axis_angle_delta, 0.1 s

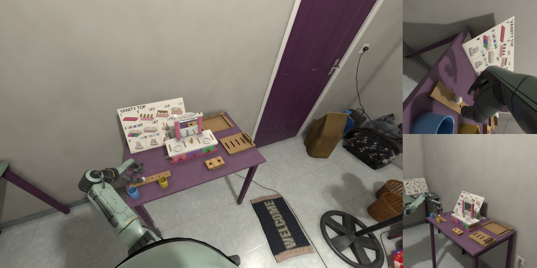R 650 93 65, -14 -56 -82, 96 -29 3, 19, tips 20 30 149, 20 83 150, 8 52 89, -13 48 79. Base. Head -23 43. Camera 106 -33 805, 67 -29 -69, -40 -92 0

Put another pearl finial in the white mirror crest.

position: 0.2 0.0 -1.1; rotation: 0.42 0.90 -0.06 0.4; gripper: 1.9; thumb: 0.0 0.0 0.0; index: 0.0 0.0 0.1; middle: 0.0 0.0 -0.1; ring: 0.0 0.0 -0.1
base: 0.0 0.0 0.0
head: 0.0 0.1
